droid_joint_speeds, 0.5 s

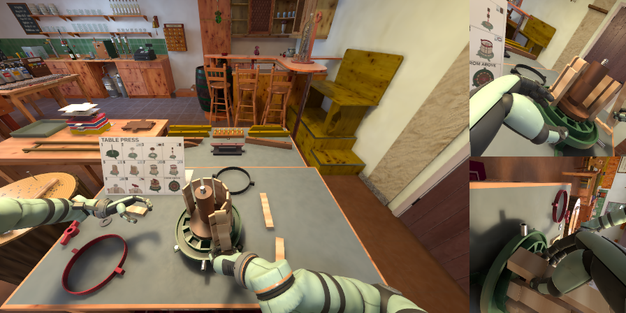R joints 31 26 -61 138 34 -91 -2, 311 25 140, 74 1 -68, -11 99 -9, 25, tips 13 19 105, 20 57 106, 5 57 105. L joints 72 67 -123 61 2 100 90, 427 321 142, -48 -85 -22, -87 49 1, 42, tips 13 -12 104, 20 -66 105, 5 -67 106. Torso joints 249. Base. Head 0 32. Camera 122 1 631, 79 0 -62, 0 -100 0

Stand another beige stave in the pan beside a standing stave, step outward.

[0.03, -0.35, -0.44, -0.41, -1.09, 0.18, 0.06, 0.88, -0.001, 0.012, -0.004, 0.000, -0.005, -0.002, 0.000, -0.004, -0.002, 0.00, 0.00, 0.00, 0.00, 0.00, 0.00, 0.00, 0.47, 0.000, 0.000, 0.000, 0.000, 0.000, 0.000, 0.000, 0.000, 0.000, 0.000, 0.000, 0.000, 0.000, 0.00, 0.00]
